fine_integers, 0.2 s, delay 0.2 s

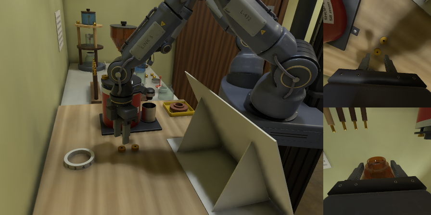R 620 -246 262, 82 57 0, -57 82 0, 79. L 536 208 60, 0 0 -100, -68 73 0, 41. Base. Camera 406 836 470, 1 -91 -42, -100 -5 7
62025,-24611,26177,-4713,15181,4708,7914,53568,20763,5987,-11545,29214,-60,4135,0,0,0

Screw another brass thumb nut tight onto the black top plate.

62007,-24607,26232,-4706,15169,4716,7745,53648,20721,5365,-11521,29200,-81,4134,10,7,0
